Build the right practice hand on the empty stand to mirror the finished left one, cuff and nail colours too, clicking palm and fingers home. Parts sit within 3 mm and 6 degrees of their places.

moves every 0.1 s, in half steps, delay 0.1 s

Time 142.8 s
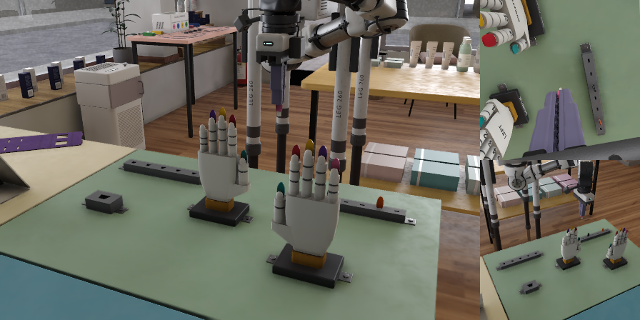C523 R515556457499600498541502591002e580519516

R403436501
R403454501498500501500
R407478499
R419512498
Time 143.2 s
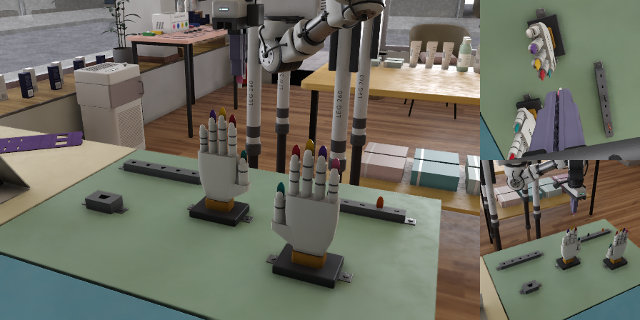C523 R496543457499600498541502591002e564512511

R435546499498500501500
R459576500
R474588500
R489578500
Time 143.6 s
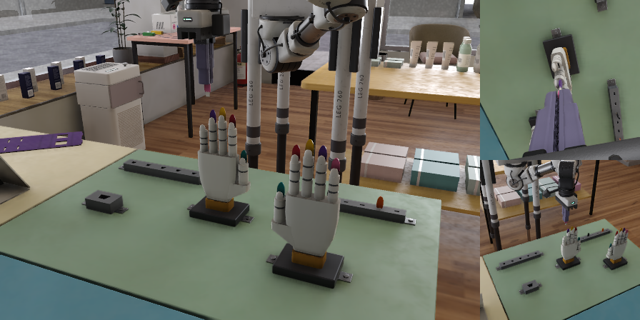C523 R482550457499600497541503591002e556515506

R496556502
R500528500
hold
R500500500
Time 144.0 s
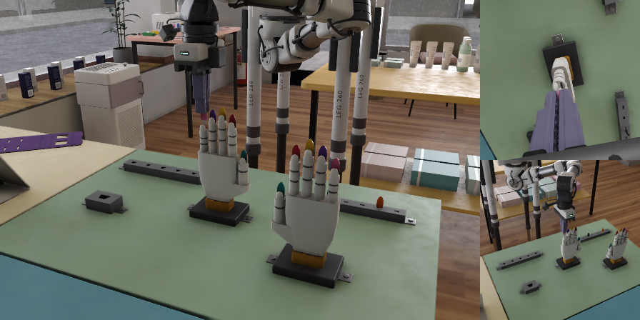C523 R481562457499600497541503591002e558520504

hold
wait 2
R500508500
R500516500
R500522500
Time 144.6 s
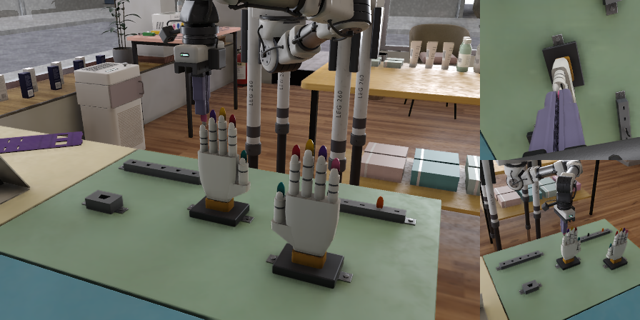C523 R480563457499600497541503591002e558520504

R500522500
R500522500
R500522500
hold
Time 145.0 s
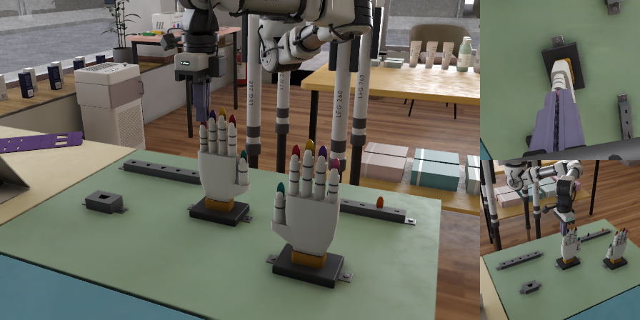C523 R480567457499600497541504591002e559522503

hold
R499508498
R499502498
hold
R500500500
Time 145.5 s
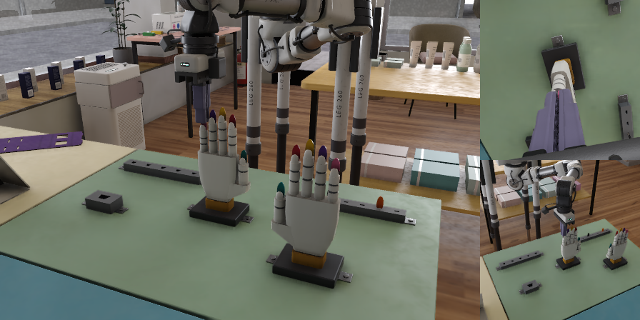C523 R480567457499600497541503591002e558522503

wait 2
R500500500500500500540
R499500498500500500540
R499500498500500500540
R499500498500500500540
R500500500500500500540
